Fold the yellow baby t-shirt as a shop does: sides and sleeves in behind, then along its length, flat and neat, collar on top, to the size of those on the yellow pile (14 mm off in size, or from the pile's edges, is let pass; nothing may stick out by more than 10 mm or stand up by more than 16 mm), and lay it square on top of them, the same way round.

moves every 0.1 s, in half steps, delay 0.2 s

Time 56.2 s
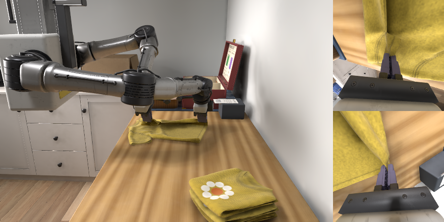C517 R539597519511593535528463589003e478542445 L478596520511593535472537411003e476511574

R502504500498500500500 L502508502498500500500
R500504502498500502500 L500506502498500502500
R500504502 L500506502498500502500
R500502502 L500502502498500500500
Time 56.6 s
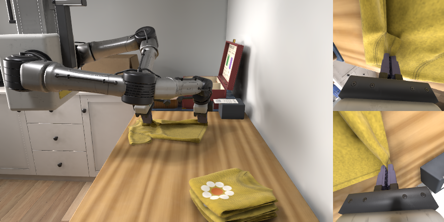C517 R539597520511594533528465589003e478542446 L478598520511594533472535411003e476512575

hold
hold
hold
R500500500498500500500 L502502498
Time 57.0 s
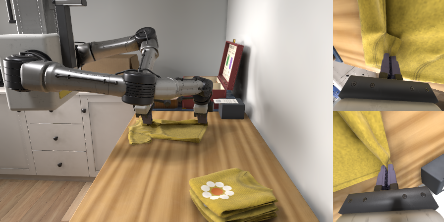C517 R539598520510594533529466589003e478542447 L478598521510594532471534410003e476512575

R500502498496500500500 L500502496498500500500
R500502496494500500500 L500502496494500502500
R498502494492500503500 L500502494492500503500
R497504492488500505500 L499504492488500503500
R497506490486500505500 L497506490486500505500
